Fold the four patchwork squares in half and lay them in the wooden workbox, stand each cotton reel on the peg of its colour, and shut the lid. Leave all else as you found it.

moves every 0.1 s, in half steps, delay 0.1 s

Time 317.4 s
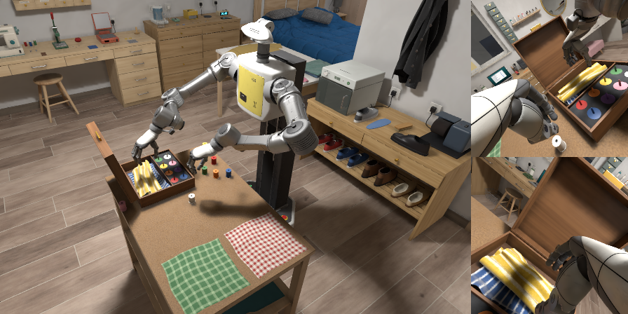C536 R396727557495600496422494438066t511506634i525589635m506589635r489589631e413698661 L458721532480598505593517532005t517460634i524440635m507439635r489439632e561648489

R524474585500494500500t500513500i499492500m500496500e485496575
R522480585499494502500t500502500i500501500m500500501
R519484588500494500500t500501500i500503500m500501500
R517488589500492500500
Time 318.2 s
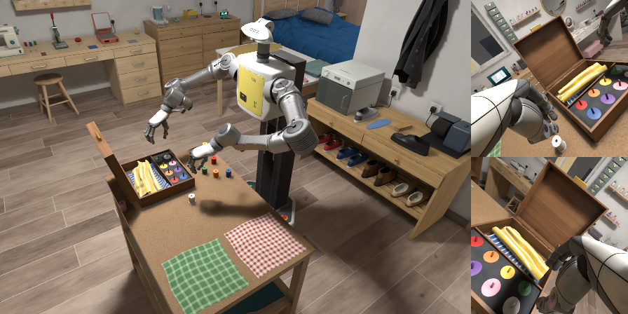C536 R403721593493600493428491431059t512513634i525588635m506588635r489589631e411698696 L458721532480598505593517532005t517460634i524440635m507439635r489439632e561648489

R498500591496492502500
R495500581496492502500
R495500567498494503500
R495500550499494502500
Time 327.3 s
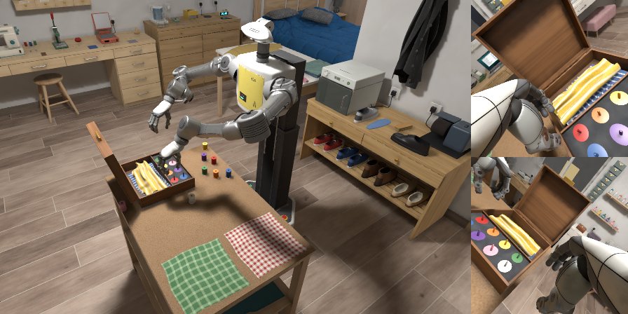C536 R402721616491599490435486426059t512513634i525588635m506588635r489589631e419689728 L427725537507600504589492545040t514477634i525421635m507421635r488420632e519644498

L442514528505494489500e427502542
L442514528505494489500e431508545
L445520530505494489500e435518545
L448526530506494492500e439524546
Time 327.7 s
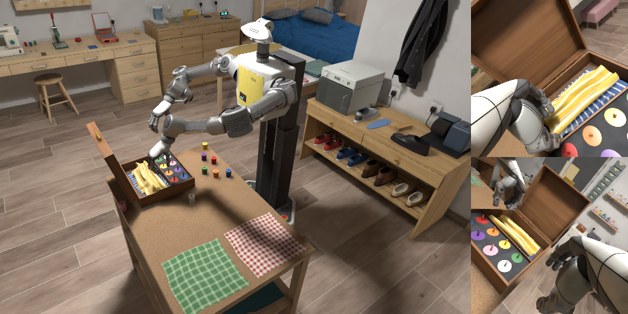C536 R402721616491599490435486426059t512513634i525588635m506588635r489589631e419689729 L414729544515598508586483548040t514477634i525421635m507421635r488420632e504644507

L455534527506494492500e444528546
L463542523506496492500
L474552516503498495500
L486558510501500498500
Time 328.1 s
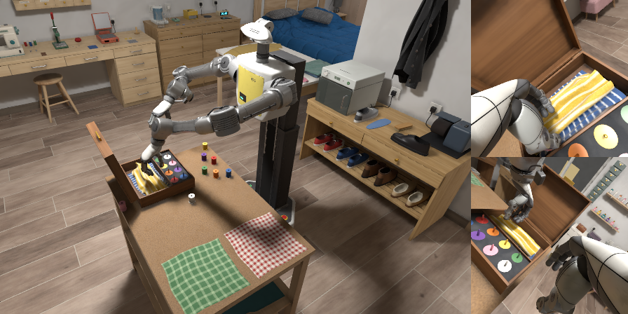C536 R402721617491599490435486426059t512513634i525588635m506588635r489589631e418690728 L405737549522597513583474550040t514477634i525421635m507421635r488420632e492650516

L497558505500500500500
L502548501
L504536501
L503524499e494518508
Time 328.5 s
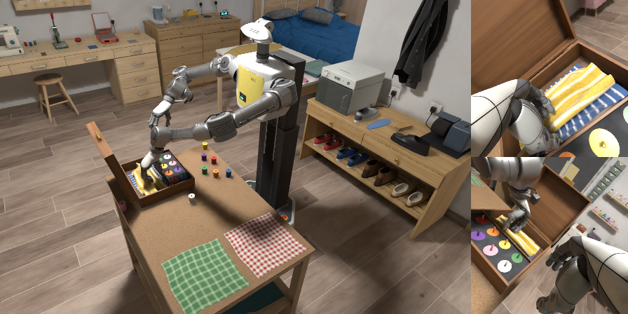C536 R402721616491599490435486426059t512513634i525588635m506588635r489589631e418690728 L403748550523596514582473550040t514477634i525421635m507421635r488420632e489658520

L504514501e495508507
hold
L503498499
hold
Lt500498500i500501500m500502500r500503500
L501498498497500505500t501494500i500504500m500505500r500506500
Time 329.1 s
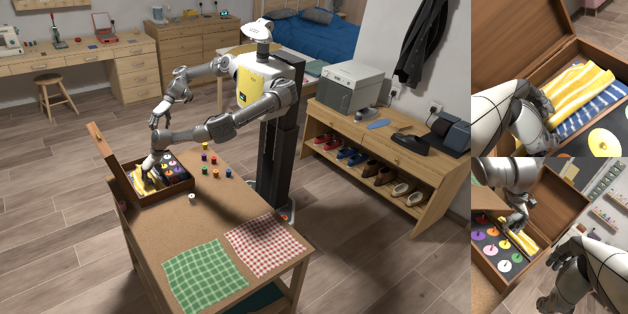C536 R402721616491599490435486426059t512513634i525588635m506588635r489589631e419689729 L404751550523596514582474550040t514477634i525421635m507421635r488420632e489660521

L502498497496498509500
L502498497495498511500t501495500i500504500m500505500r500506500
L502498497495500511500t501496500i500504500m500505500r500506500
L501500498493500510500t501496500i500504500m500505500r500506500
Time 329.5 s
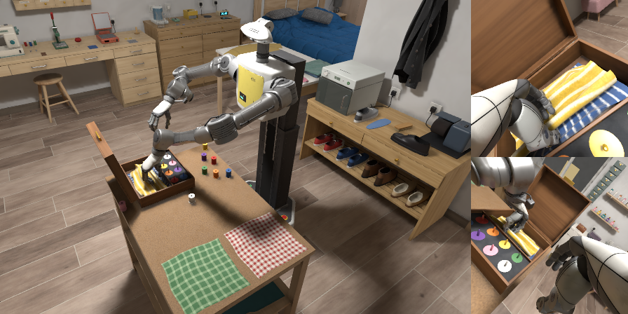C536 R402721617491599490435486426059t512513634i525588635m506588635r489589631e419689729 L403751550518598512583478551030t515472634i525425635m507426635r488426632e490661519

L501500498493500510500t501496500i500504500m500505500r500506500
L500500500493500510500t501496500i500504500m500505500r500506500
L501498498495500511500t501496500i500504500m500505500r500506500
L501498498495500511500t501496500i500504500m500505500r500506500
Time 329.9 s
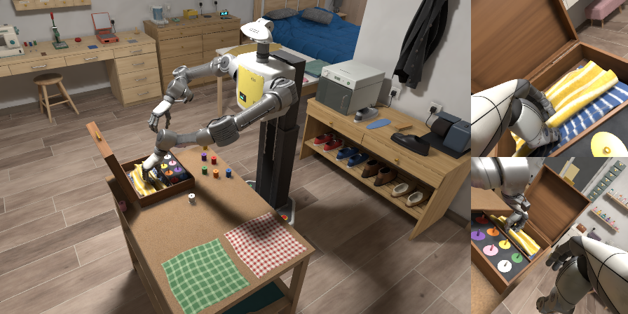C536 R402721616491599490435486426059t512513634i525588635m506588635r489589631e419689729 L402751549510599506584488552019t516466634i525430635m507433635r488435632e491663518

L501498498493500510500t501496500i500504500m500505500r500506500
L501500498493500510500t501496500i500504500m500505500r500506499
L501500498495500511500t501496500i500505500m500505500r500506499e504508498
L499500497495500511500t501496500i500505500m500505500r500506500
